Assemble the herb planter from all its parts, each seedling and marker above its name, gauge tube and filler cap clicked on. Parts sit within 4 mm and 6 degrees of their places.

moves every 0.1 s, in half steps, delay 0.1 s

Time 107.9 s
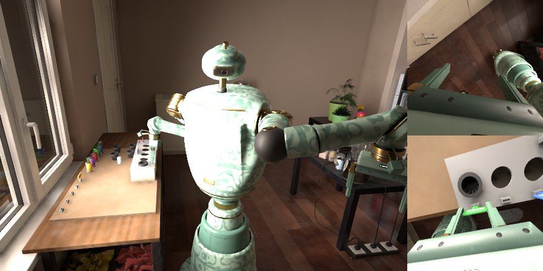C520 R429660591484599498485500599050e508621594 L619597393501600500420501560110e548558400

hold
hold
hold
hold
hold
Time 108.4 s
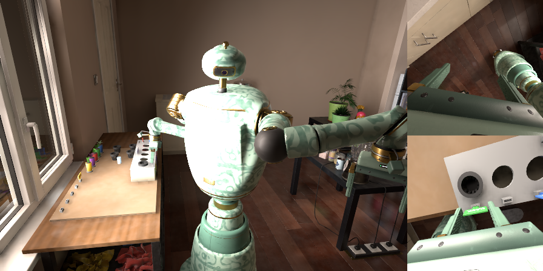C520 R429661591484599498485500599058e508622593 L619597393501600500420501560110e548559400

R501468503e498482520
R496440501e489462547
R466442495499500504500
R432458490500500506500
R407480488499500508500e410502536
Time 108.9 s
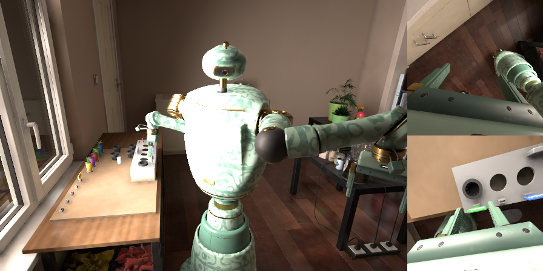C520 R424650591482598498486500599058e505616601 L619597393501600500420501560110e548559400

R397496487499500510500e403522512
R393506486498500512500e406530496
R391510485498500512503e408530486
R393514486498500512500e413530477
R393518486498500512500e415530470
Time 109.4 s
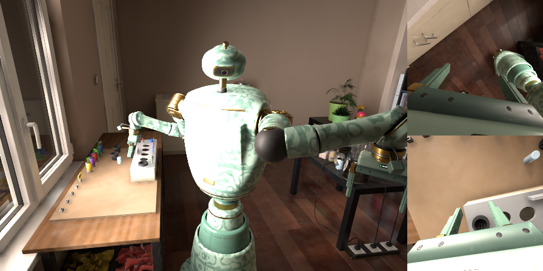C520 R396650586474597496486500599061e479620605 L619597393501600500420501560110e548558400

R392520488498500512500e418526467
R395520486500500513500e421520463
R395522486500500513500e425516460
R397524487500500513503
R397526487500500513500
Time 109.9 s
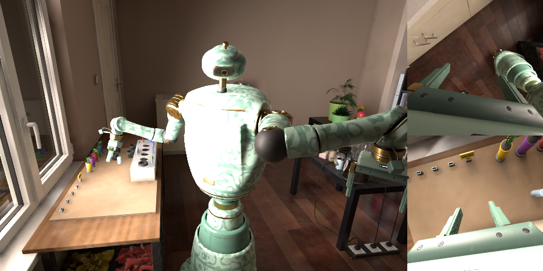C520 R367656582465594495485500599061e457625596 L619597393501600500420501560110e548558400

R396530489498500512500
R396532489498500512500
R399534488500500513500
R399538486500500513500
R408542486498500512500
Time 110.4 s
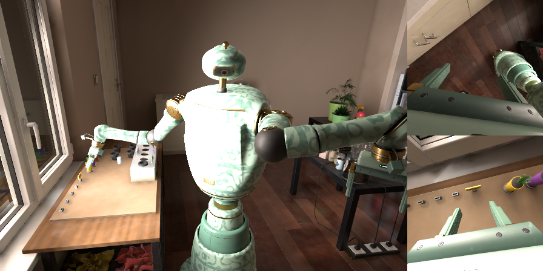C520 R339665579456590494486500599064e437623586 L619597393501600500420501560110e548558400

R427542491499500510500
R453540495501500509500
R478524497
hold
hold
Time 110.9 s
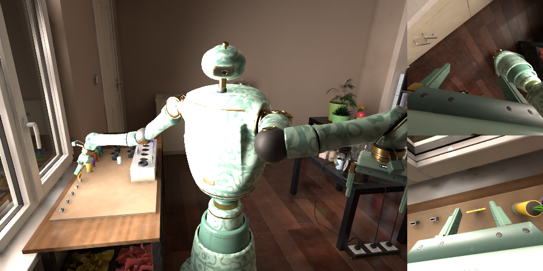C520 R325673577451587493486500599064e424618577 L619597393501600500420501560110e548558400

hold
hold
hold
R502524501500500500497
R502544501
R502544501498500499497
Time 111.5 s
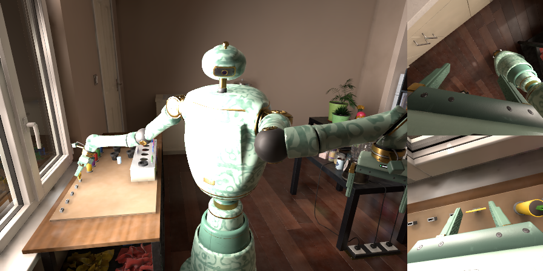C520 R325677576451587493486500599061e424618576 L619597393501600500420501560110e548558400

R500532500
R500516500
hold
hold
R501498503502500501486
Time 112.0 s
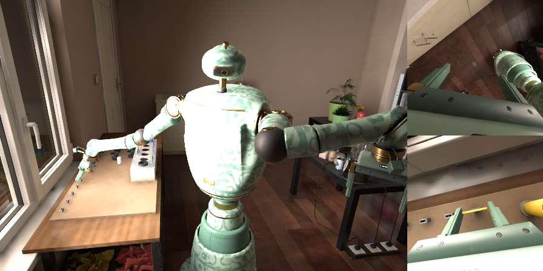C520 R325683576451587492486500599058e422618574 L619597393501600500420501560110e548558400

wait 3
R500500500
hold
hold
R500490500
R500480500
R500472500
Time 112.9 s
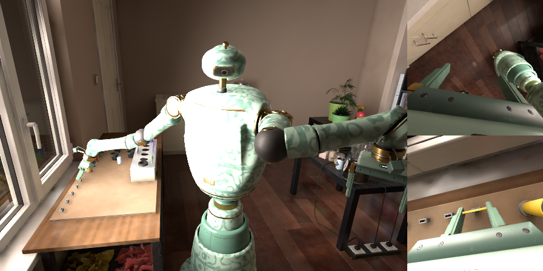C520 R325682576451587493486500599049e422618574 L619597393501600500420501560110e548559400

R506466502
R534462511498498499500
R565460519
R586464526
R595468531e592532545
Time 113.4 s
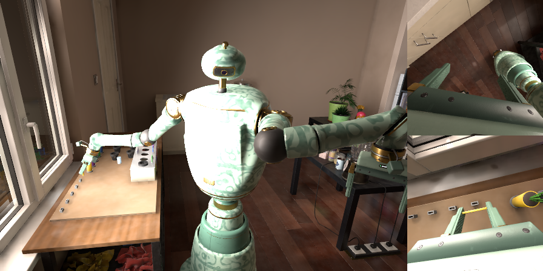C520 R332673579451587492485500599049e432622582 L619597393501600500420501560110e548559400

R597472532
R597476532
R599476533
R599478533
R599480531
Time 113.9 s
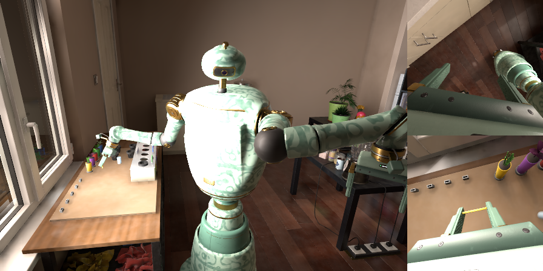C520 R358665588450586493485500599049e457628594 L619597393501600500420501560110e548559400

R599480531
R599480533
R597480532e595488506
R599480533e595486500
R599482533
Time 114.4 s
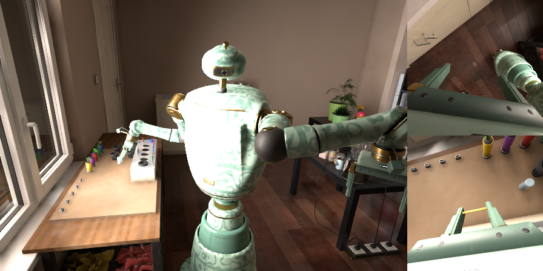C520 R385659597450586493485500599049e483626599 L619597393501600500420501560110e548559400

R599484533
R599484533
R601486533e593472474
R597488530
R582494525
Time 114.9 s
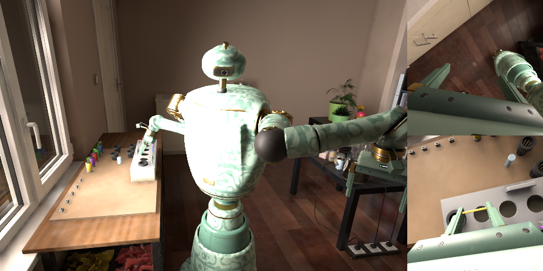C520 R412654606450587493485500599049e509618596 L619597393501600500420501560110e548559400

R561500520
R530500512
R509500505
hold
hold
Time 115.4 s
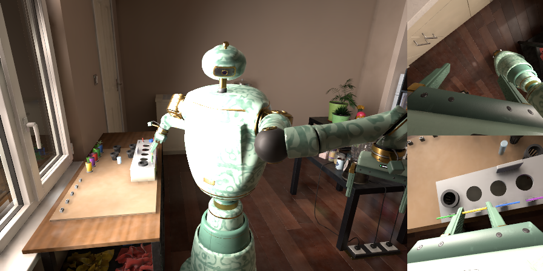C520 R426653610451587492485500599049e521614591 L619597393501600500420501560110e548559400

R500506500494500487500
R502512501487500475500
R501514503487500470500e460468558
R501512503487500470500e455482546
R498508499492500480500e467500523
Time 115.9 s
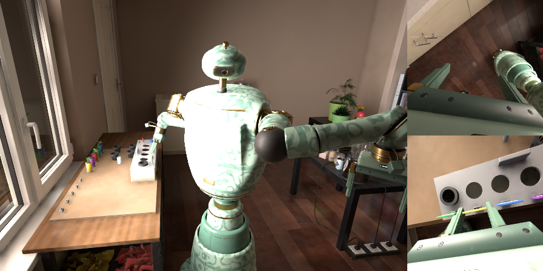C520 R426655610464592486486509599049e515609600 L619597393501600500420501560110e548558400

R496506499e482512503
R494506498
R494504500
R496504501
R497504501499500502500
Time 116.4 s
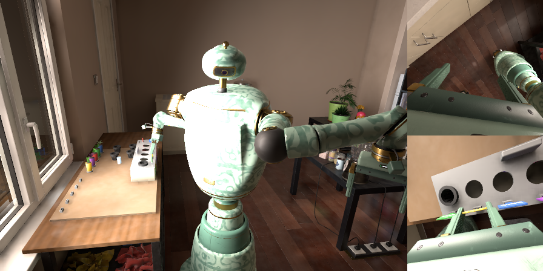C520 R425657610472594483487514598049e510610603 L619597393501600500420501560110e548559400

R498504499501500504500
R497504501503500509500
R501502503506500515500
R505502504506502519500
R509502499512502521500e536524449
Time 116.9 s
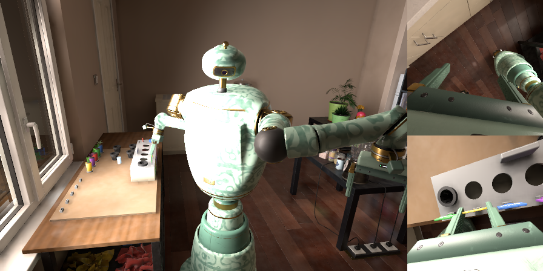C520 R424658610466593485486511598049e512613599 L619597393501600500420501560110e548559400

R509504497516500522500e540516448
R506502496512500515500e528506467
hold
hold
hold
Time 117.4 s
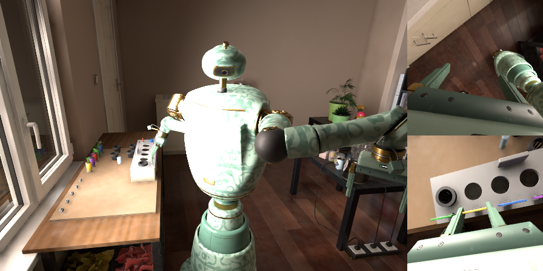C520 R426658610452588494486500599049e520617589 L619597393501600500420501560110e548559400

R500508500
R500514500500498500510e502498501
R500510500500498500509e505494504
hold
hold
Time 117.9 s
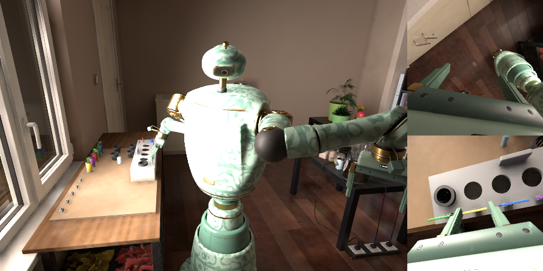C520 R426660610453588493485500599058e520617589 L619597393501600500420501560110e548559400

hold
hold
hold
hold
hold
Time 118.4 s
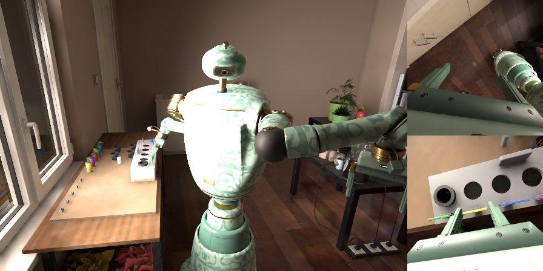C520 R426660610453588493485500599058e520616589 L619597393501600500420501560110e548559400

hold
hold
hold
hold
hold
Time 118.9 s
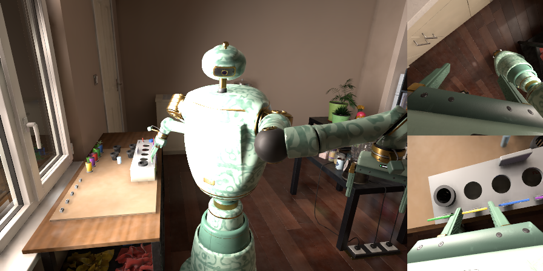C520 R426660610453588493485500599058e520616589 L619597393501600500420501560110e548559400

hold
hold
hold
R500466500
R500436500
